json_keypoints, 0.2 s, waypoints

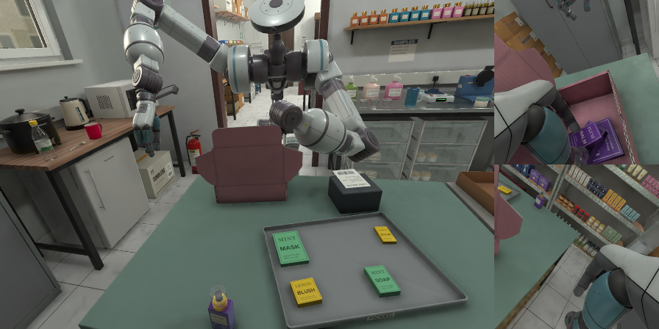R 657 -450 170, 0 0 -100, 100 0 0, 16, tips 21 33 153, 23 83 155, 9 54 93. L 689 -95 56, -1 -1 -100, -41 91 -1, 15, tips 22 -33 153, 23 -81 154, 9 -56 78. Base. Camera 1409 -10 479, -89 -12 -45, -10 99 -7
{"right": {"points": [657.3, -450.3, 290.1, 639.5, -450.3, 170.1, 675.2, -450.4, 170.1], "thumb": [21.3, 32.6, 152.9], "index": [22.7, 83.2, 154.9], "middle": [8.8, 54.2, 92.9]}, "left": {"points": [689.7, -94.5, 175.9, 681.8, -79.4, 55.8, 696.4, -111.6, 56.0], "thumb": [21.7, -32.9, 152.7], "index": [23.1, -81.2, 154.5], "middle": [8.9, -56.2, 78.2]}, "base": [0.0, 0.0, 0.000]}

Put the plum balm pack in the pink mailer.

{"right": {"points": [657.4, -450.4, 290.0, 639.7, -450.4, 170.0, 675.2, -450.4, 170.0], "thumb": [21.4, 32.6, 152.9], "index": [22.3, 83.6, 154.9], "middle": [8.6, 54.6, 92.7]}, "left": {"points": [689.7, -94.0, 173.2, 682.0, -79.1, 53.0, 696.5, -111.0, 53.3], "thumb": [21.7, -31.9, 152.7], "index": [23.1, -81.2, 153.5], "middle": [8.9, -56.2, 78.1]}}
